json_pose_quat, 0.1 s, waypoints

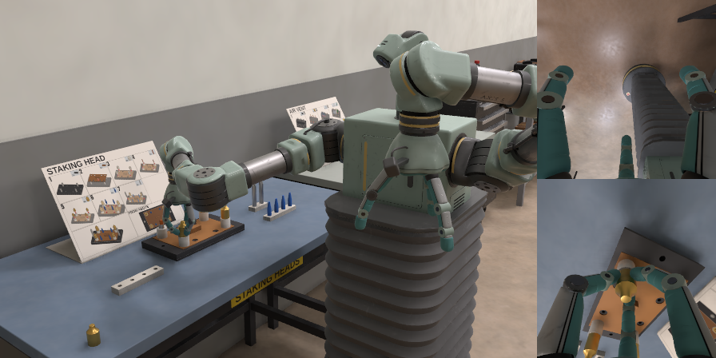R 258 -589 76, 0 1 -100, -10 -99 -1, 19, tips 0 -17 146, 16 5 145, -14 13 145. L 487 229 366, 0 0 -100, 51 -86 0, 142, tips 0 82 147, 71 -41 147, -71 -41 147. Base. Camera 1261 570 698, -74 -61 -30, -63 78 -2
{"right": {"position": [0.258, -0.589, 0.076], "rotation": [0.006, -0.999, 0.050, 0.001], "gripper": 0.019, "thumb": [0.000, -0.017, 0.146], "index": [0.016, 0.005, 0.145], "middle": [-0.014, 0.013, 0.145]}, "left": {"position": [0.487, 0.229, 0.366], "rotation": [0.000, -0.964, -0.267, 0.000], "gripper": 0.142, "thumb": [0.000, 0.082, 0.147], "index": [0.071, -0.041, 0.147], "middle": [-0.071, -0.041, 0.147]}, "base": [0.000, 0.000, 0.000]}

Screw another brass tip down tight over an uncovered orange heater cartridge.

{"right": {"position": [0.257, -0.589, 0.077], "rotation": [0.006, -0.999, 0.054, 0.001], "gripper": 0.025, "thumb": [0.000, -0.021, 0.146], "index": [0.019, 0.006, 0.146], "middle": [-0.017, 0.014, 0.145]}, "left": {"rotation": [0.001, -0.963, -0.268, 0.003]}}
